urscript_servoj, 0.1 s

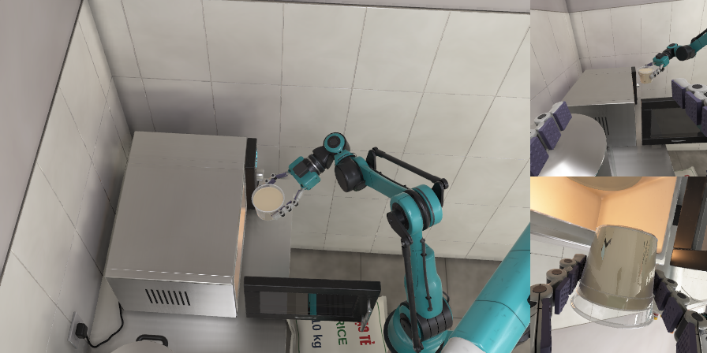R joints 61 28 131 69 99 -93, 467 -479 317, 73 58 -36, -62 79 1, 79. L joints 21 25 103 86 108 96, 576 126 537, 6 -100 -7, -99 -7 12, 116. Torso joints 263. Camera 411 405 1968, 4 -51 -86, -100 -7 0
servoj([1.0652, 0.4810, 2.2781, 1.1982, 1.7221, -1.6253]) # right
rq_move(82) # right
servoj([0.3668, 0.4314, 1.7998, 1.4987, 1.8794, 1.6690]) # left
rq_move(0) # left
set_torso([0.263])

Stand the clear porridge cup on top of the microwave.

servoj([1.0187, 0.4464, 2.1844, 1.2122, 1.6532, -1.6021]) # right
rq_move(96) # right
servoj([0.3665, 0.4316, 1.7990, 1.4975, 1.8788, 1.6688]) # left
